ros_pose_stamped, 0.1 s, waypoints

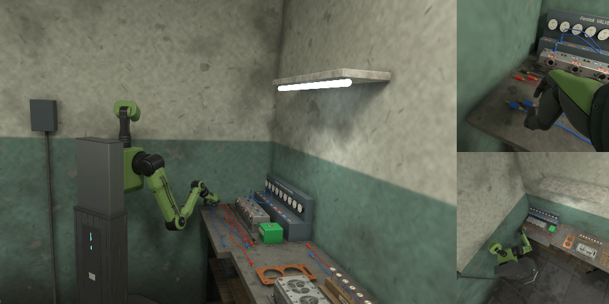R 548 -250 835, 32 26 -91, 69 -72 4, 14, tips 17 26 107, 17 68 108, 7 43 74, -10 40 66. Base. Camera -1072 -1205 1513, 87 46 -16, 47 -88 5
pose: {position: {x: 0.5477, y: -0.2497, z: 0.8346}, orientation: {x: -0.905, y: -0.370, z: -0.203, w: 0.060}}
gripper: {position: 0.0144}
thumb: {thumb_x: 0.0172, thumb_y: 0.0260, thumb_z: 0.1067}
index: {index_x: 0.0171, index_y: 0.0678, index_z: 0.1082}
middle: {middle_x: 0.0066, middle_y: 0.0432, middle_z: 0.0741}
ring: {ring_x: -0.0099, ring_y: 0.0401, ring_z: 0.0658}
base: {forward: 0.0000, left: 0.0000, turn_left: 0.000}

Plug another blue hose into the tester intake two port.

pose: {position: {x: 0.5580, y: -0.2342, z: 0.8285}, orientation: {x: -0.905, y: -0.370, z: -0.203, w: 0.059}}
gripper: {position: 0.0151}
thumb: {thumb_x: 0.0168, thumb_y: 0.0253, thumb_z: 0.1064}
index: {index_x: 0.0169, index_y: 0.0678, index_z: 0.1081}
middle: {middle_x: 0.0066, middle_y: 0.0432, middle_z: 0.0742}
ring: {ring_x: -0.0099, ring_y: 0.0406, ring_z: 0.0651}
base: {forward: 0.0002, left: 0.0000, turn_left: 0.000}
